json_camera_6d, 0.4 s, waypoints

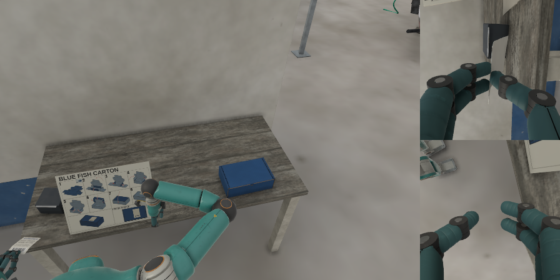R -234 356 1210, -1 72 69, 6 -69 72, 26, tips 0 -22 145, 12 21 146, -12 21 146. L -799 470 1105, 1 -52 85, -3 85 52, 0, tips 0 7 145, 12 -5 146, -12 -6 146. Base. Camera 1236, 2 -73 -69
{"right": {"position": [-0.234, 0.356, 1.210], "rotation": [-0.998, -0.045, 0.034, 0.056, -0.688, 0.724], "gripper": 0.026, "thumb": [0.000, -0.022, 0.145], "index": [0.012, 0.021, 0.146], "middle": [-0.012, 0.021, 0.146]}, "left": {"position": [-0.799, 0.470, 1.105], "rotation": [1.000, 0.028, 0.008, -0.028, 0.853, 0.521], "gripper": 0.000, "thumb": [0.000, 0.007, 0.145], "index": [0.012, -0.005, 0.146], "middle": [-0.012, -0.006, 0.146]}, "base": [0.000, 0.000, 0.000]}

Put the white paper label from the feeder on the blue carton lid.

{"right": {"position": [-0.234, 0.357, 1.210], "rotation": [-0.998, -0.046, 0.034, 0.056, -0.688, 0.724], "gripper": 0.026, "thumb": [0.000, -0.023, 0.145], "index": [0.012, 0.021, 0.147], "middle": [-0.012, 0.021, 0.147]}, "left": {"position": [-0.798, 0.469, 1.105], "rotation": [1.000, 0.028, 0.008, -0.028, 0.853, 0.521], "gripper": 0.000, "thumb": [0.000, -0.003, 0.140], "index": [0.012, 0.003, 0.142], "middle": [-0.012, 0.002, 0.142]}, "base": [-0.002, -0.016, 0.006]}
